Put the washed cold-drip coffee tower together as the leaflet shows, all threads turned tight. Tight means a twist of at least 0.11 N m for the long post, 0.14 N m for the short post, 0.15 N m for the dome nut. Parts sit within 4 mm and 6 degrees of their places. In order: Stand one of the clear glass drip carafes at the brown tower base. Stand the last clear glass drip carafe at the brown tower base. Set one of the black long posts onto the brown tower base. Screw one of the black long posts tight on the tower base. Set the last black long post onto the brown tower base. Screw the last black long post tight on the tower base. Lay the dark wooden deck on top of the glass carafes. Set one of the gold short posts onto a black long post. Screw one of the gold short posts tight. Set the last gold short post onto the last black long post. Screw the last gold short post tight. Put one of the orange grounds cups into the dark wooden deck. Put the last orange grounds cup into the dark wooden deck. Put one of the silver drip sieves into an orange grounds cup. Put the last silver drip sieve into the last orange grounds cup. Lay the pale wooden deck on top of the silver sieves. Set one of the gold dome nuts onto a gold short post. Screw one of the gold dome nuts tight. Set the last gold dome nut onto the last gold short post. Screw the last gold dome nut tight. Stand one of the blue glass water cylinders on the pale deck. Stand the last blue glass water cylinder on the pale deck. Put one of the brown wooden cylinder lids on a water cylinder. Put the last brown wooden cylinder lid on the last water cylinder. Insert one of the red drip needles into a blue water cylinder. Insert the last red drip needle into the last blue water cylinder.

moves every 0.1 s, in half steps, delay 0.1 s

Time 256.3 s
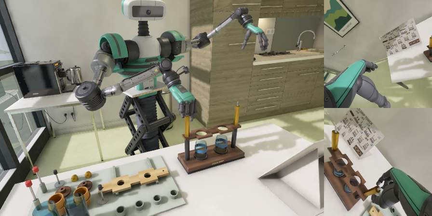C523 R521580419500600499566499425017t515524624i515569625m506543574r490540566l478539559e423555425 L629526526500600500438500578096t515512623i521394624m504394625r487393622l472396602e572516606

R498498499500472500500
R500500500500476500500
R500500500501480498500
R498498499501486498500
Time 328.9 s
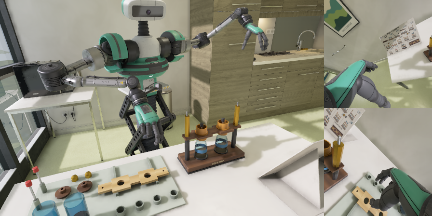C523 R484594401501600499550499413052t515513625i524580625m506580625r490540566l479539559e386534432 L629526526500600500438500578096t515512623i521394624m504394625r487393622l472396602e572516606

R431566468501522503500
R441572475501520503500
R455574479500514500500
R469572486500508500500
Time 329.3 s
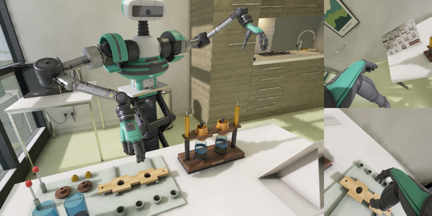C523 R469609394500600500535500406052t515513625i524580625m506580625r490540566l479539559e382531436 L629526526500600500438500578096t515512623i521394624m504394625r487393622l472396602e572515606

R481564493
R490554498
R496544498
R498532499
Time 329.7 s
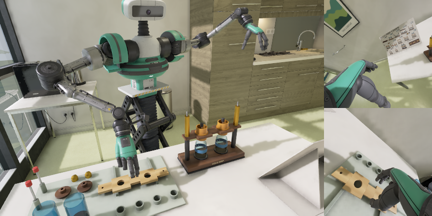C523 R464623392500600501532501405052t515513625i524580625m506580625r490540566l479539559e383535436 L629526526500600500438500578096t515512623i521394624m504394625r487393622l472396602e572516606

R500520500
hold
hold
hold
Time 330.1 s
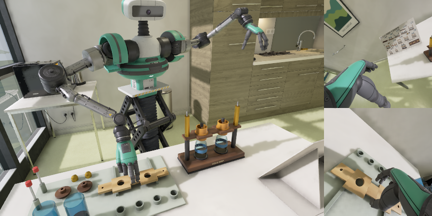C523 R464628392500600500532500405052t515513625i524580625m506580625r490540566l479539559e384538436 L629526526500600500438500578096t515512623i521394624m504394625r487393622l472396602e572516606

R500508500i500499500
R503518499
R503522499
R501522498
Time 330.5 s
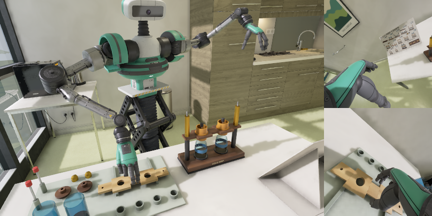C523 R464630392500600500532500405052t515513625i524580625m506580625r490540566l479539559e384539435 L629526526500600500438500578096t515512623i521394624m504394625r487393622l472396602e572515606

R500518500e506506496
R500512500e507502494
R500506500
hold
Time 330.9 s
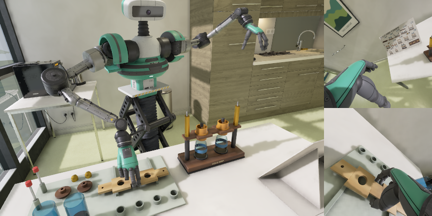C523 R464634392500600500532500405051t515513625i524580625m506580625r490540566l479539559e386541435 L629526526500600500438500578096t515512623i521394624m504394625r487393622l472396602e572516606

hold
hold
Rt500506500i500494500m500495500
Rt500511500i500489500m500489500
Rt500512500i500488500m500488500
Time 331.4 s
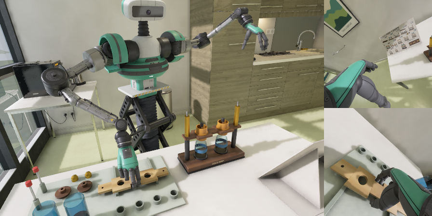C523 R465634392500600500532500405046t515516625i524576625m506577625r490540566l479539559e386541435 L629526526500600500438500578096t515512623i521394624m504394625r487393622l472396602e572516606

Rt500502500i500499500m500499500
Rt501509498i499498499m500499499r500500499l500501499
Rt502520495i498493498m500495497r500500497l501500497
Rt502524493i498489497m499490496l501501497
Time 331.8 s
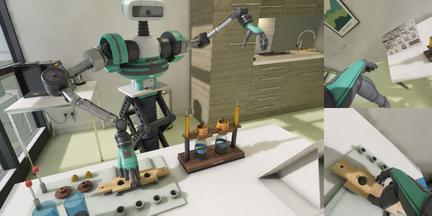C523 R464634392500600500532500405036t515521624i524573625m506573625r490540565l478539559e386541435 L629526526500600500438500578096t515512623i521394624m504394625r487393622l472396602e572516606

Ri499488497r500500497
Rt502524493i499484496m499487496r500500497l501501498
Rl500500498
Rr500500497l500500498
Ri498486497l500500498
Rr500501497l500501498
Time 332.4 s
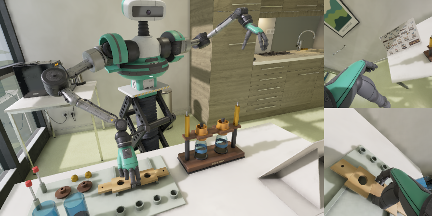C523 R465634392500600500532500405034t515522624i524572625m506572625r490540560l479540554e386541435 L629526526500600500438500578096t515512623i521394624m504394625r487393622l472396602e572516606

R500488500
R502470501
R504450500t501525493m500488497r500501498l500501498
R512436499
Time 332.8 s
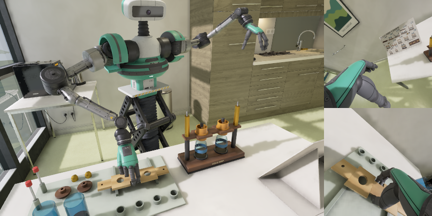C523 R465630392500600500532500405034t515522624i523572625m506572625r490541558l478541552e385540435 L629526525500600500438500578096t515512623i521394624m504394625r487393622l472396602e572516606

R525426498
R543418498m500488496r499502499
R561418497
R577428496
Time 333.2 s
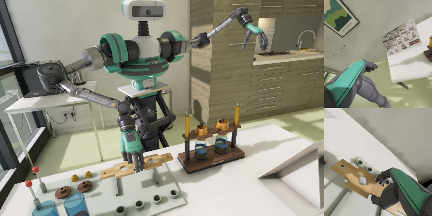C523 R472614391500600500532500405034t514523624i523572625m506572625r490543556l478542551e384536434 L629526526500600500438500578096t515512623i521394624m504394625r487393622l472396602e572516606

R588436496
R594440497
R595444500
R592444505e582520470
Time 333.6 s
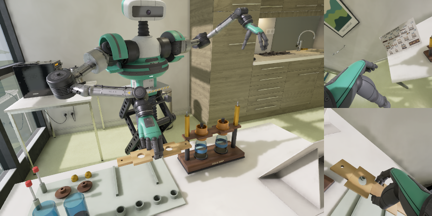C523 R491600390500600500532500405034t514523624i523572625m506572625r490543556l478542551e396542428 L629526525500600500438500578096t515512623i521394624m504394625r487393622l472396602e572516606

R591442513
R590440519
R586440529
R582440538
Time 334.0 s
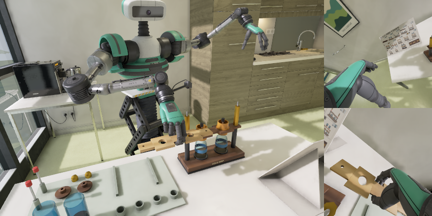C523 R511587394500600501532501405034t514523624i523572625m506572625r490543556l478542551e415546422 L629526526500600500438500578096t515512623i521394624m504394625r487393622l472396602e572516606

R579442548
R576442555e588486496
R571444561
R566444568
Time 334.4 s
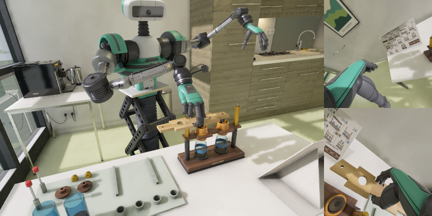C523 R528574404500600500531500405034t514523624i523572625m506572625r490543556l478542551e434546420 L629526525500600500438500578096t515512623i521394624m504394625r487393622l472396602e572516606

R562448570
R561448568
R558460564
R554476560
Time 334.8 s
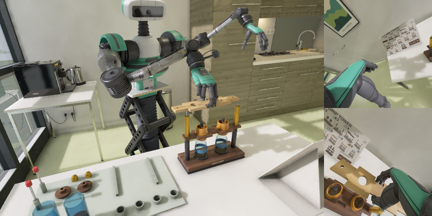C523 R542563419500600500531500405034t514523624i523572625m506572625r490543556l478542551e453542423 L629526526500600500438500578096t515512623i521394624m504394625r487393622l472396602e572516606

R542498548e548492520
R527522532
R514532517
R504528506
